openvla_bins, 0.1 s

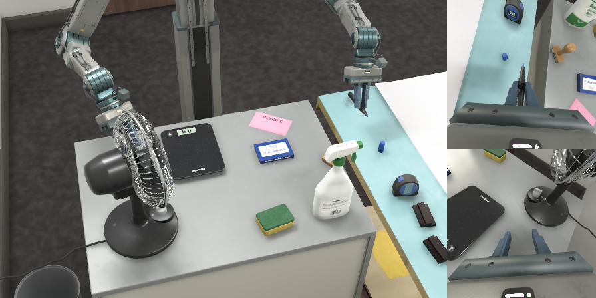R -274 -10 1815, 42 90 14, -59 39 -71, 45. L 437 -142 1956, -1 96 28, -94 9 -34, 14. Camera 2239, -2 -70 -71

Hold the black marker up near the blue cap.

146 124 134 134 128 126 104 120 130 117 124 114 126 0
